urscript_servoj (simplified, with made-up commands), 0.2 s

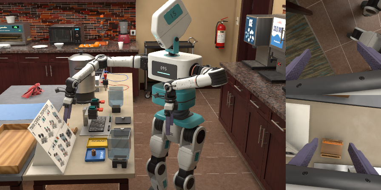R joints 94 50 -112 65 -91 68 -116, 584 -460 891, 14 -15 -98, -74 -68 0, 84. L joints 109 46 -119 139 88 -70 30, 289 169 929, 0 0 -100, -86 -50 0, 128. Torso joints 398. Base. Camera 1633 1222 1713, -69 -65 -32, -69 73 0
right: servoj([1.6320, 0.8769, -1.9609, 1.1416, -1.5822, 1.1813, -2.0167])
right: rq_move(88)
left: servoj([1.9101, 0.8005, -2.0755, 2.4227, 1.5373, -1.2255, 0.5264])
left: rq_move(0)
set_torso([0.398])
set_base([0.000, 0.000, 0.0000])

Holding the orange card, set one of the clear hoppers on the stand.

right: servoj([1.6334, 0.8764, -1.9608, 1.1434, -1.5823, 1.1832, -2.0127])
